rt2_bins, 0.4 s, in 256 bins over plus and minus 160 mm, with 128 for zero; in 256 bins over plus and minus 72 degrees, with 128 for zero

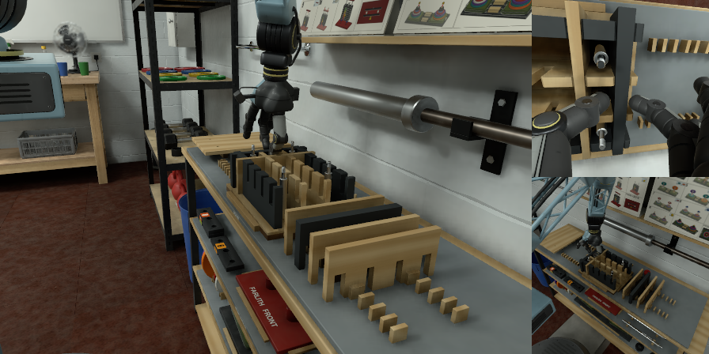R 648 64 132, 2 17 -99, 11 98 17, 24, tips 0 -26 175, 30 99 175, 0 21 177, -30 106 172. Camera 180 -799 389, 44 83 -33, 89 -47 1

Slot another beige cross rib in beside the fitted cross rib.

0 124 93 166 128 128 128 221 128 133 128 128 148 114 128 126 129 128 144 116
